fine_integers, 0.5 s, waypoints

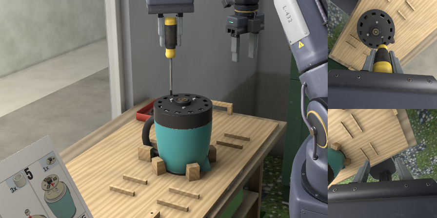R 427 -290 254, 0 1 -100, -42 -91 -1, 56. L 523 -10 352, 0 0 -100, 82 57 0, 29. Base. Camera -36 1041 652, 45 -81 -38, -88 -48 -2
42700,-28969,25408,-30612,6797,20,5622,52254,-1047,35202,-14594,-27750,-26,2879,0,0,0

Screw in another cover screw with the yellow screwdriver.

42653,-28969,25421,-30615,6796,18,5622,52140,-1178,33401,-18674,-25205,-72,16,-1,4,1
